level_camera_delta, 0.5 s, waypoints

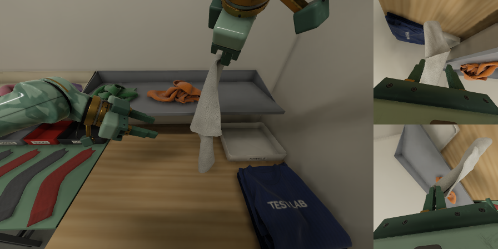R 93 67 321, 12 74 66, -40 64 -65, 4. L -105 243 278, 75 59 29, -30 -10 95, 52. Base. Head 0 40. Camera 639, 0 64 76, 100 0 0

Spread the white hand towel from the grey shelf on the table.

R502508505497525526498 L503508502496495496500 B500500500
